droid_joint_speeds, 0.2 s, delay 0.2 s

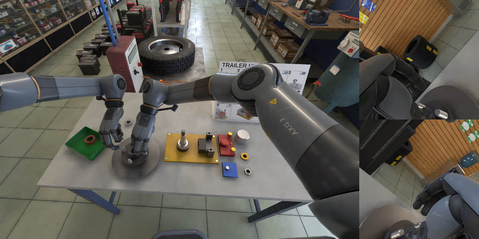R joints 92 15 -116 58 -13 79 40, 434 125 972, -15 25 -96, -96 21 21, 32, tips 17 23 124, 26 71 125, 6 70 125, -13 40 67. L joints 86 54 -113 69 -49 104 4, 461 233 977, -23 -16 -96, 96 -21 -19, 31, tips 17 -23 123, 26 -71 125, 6 -70 125, -13 -40 66. Torso joints 727. Head -2 49. Camera 127 -3 1479, 66 -2 -75, -4 -100 0

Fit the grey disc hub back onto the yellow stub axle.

[-0.17, -0.20, -0.09, -0.36, 0.02, 0.08, -0.11, 0.67, 0.000, 0.000, 0.000, 0.000, 0.000, 0.000, 0.000, 0.000, 0.000, 0.000, 0.000, 0.000, -0.08, -0.19, -0.13, -0.19, 0.07, -0.12, -0.09, 0.68, 0.000, 0.000, 0.000, 0.000, 0.000, 0.000, 0.000, 0.000, 0.000, 0.000, 0.000, 0.000, 0.007, 0.00, 0.00]
